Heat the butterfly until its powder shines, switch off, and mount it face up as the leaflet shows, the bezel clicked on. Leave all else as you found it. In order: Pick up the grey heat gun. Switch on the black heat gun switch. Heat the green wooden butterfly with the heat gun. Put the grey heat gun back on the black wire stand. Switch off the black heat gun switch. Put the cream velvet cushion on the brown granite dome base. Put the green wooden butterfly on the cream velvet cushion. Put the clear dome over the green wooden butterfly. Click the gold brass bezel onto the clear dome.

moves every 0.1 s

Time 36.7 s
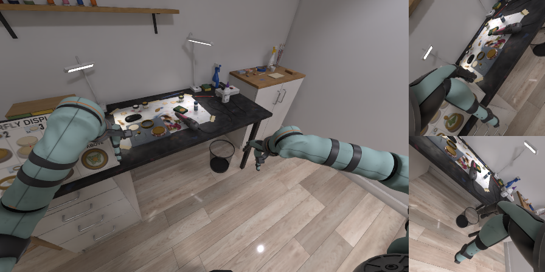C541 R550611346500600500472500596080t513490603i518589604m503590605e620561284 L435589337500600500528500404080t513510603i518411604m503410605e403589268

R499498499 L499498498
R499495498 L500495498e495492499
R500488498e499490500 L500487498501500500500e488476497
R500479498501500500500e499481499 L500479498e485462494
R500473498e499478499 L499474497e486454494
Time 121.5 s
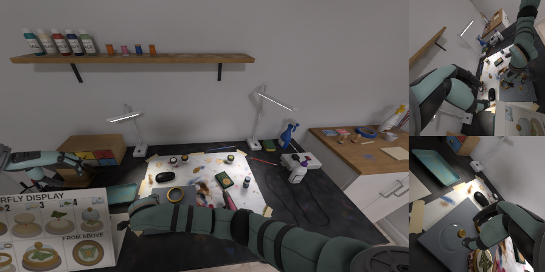C537 R452651325501600500485500599038t513513604i518565605m504564605e531611294 L412581313513598511426517435030t513482605i518439605m504440605e367539225

R501499499t500501500i500497500m500499500
R501499499t500504500i500496500m500498500
Rt500501500i500499500m499500500
R501505500500499500500
R502517501i500501500
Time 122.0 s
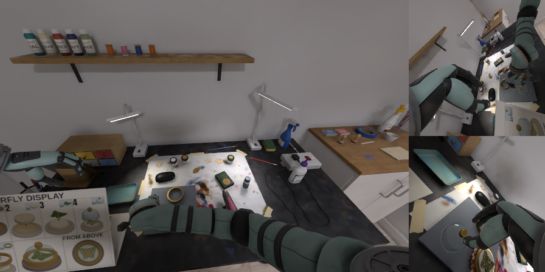C537 R452654325500600500484500599033t513516605i518562605m503562605e530611294 L412581313513598511426517435030t513482605i518439605m504440605e366539225

R502522501
R502519500m501500500
R501512500
hold
hold
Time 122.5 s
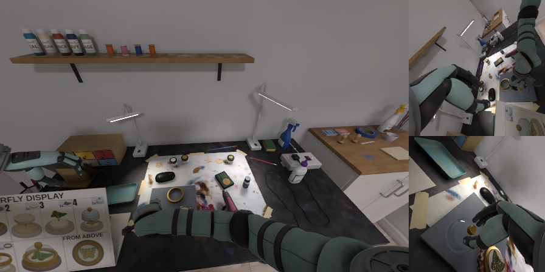C537 R452662326500600500484500599033t513517605i518562606m504563605e530611293 L412581313513598511426517435030t513482605i518439605m504440605e366539225

R501498499500500501500
hold
hold
Rt500505500i500494500m500495500
hold
Rt500505500i500494500m500495500
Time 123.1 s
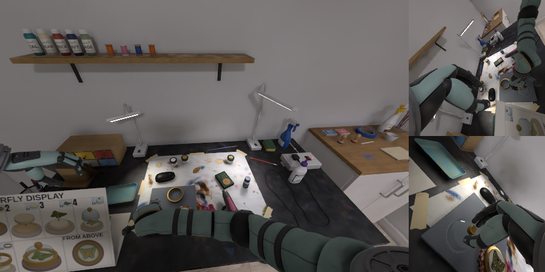C537 R452661326500600500484500599029t513518605i518560606m504560605e531612293 L412581313513598511426517435030t513482605i518439605m504440605e366539225

Rt500504500i500494500m500495500
Rt500504500i500494500m500495500
Rt500504500i500494500m500495500
Rt500504500i500494500m500495500
Rt500505500i500493500m500495500
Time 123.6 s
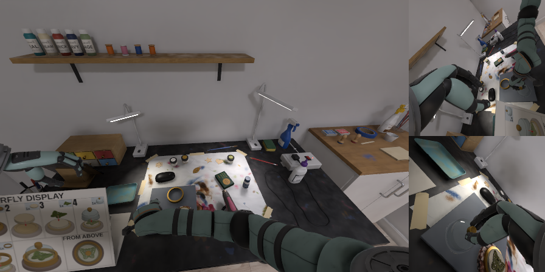C537 R452661326500600500484500599014t513525605i518551606m504552605e530612293 L412581313513598511426517435030t513482605i518439605m504440605e366539225

Rt499500500i500499499m500495500
Rm500495500
Rt500505498i500494498m500499499
Rt501511497i500492498
Rm500499498
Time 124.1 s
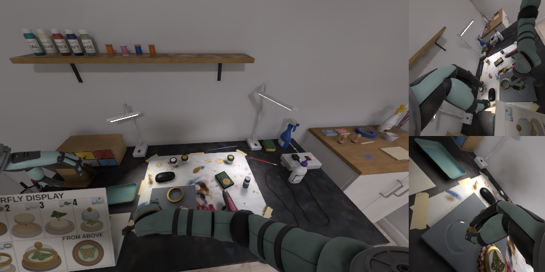C537 R452661326500600500484500599011t513525605i518548606m504549605e531612293 L412581313513598511426517435030t513482605i518439605m504440605e366539225

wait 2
Ri499493498
hold
Rt501510497
Rm500498499
R502492500t501511497e500497504
R502480500i499492497e501496505
R508472500m500497499e506500504
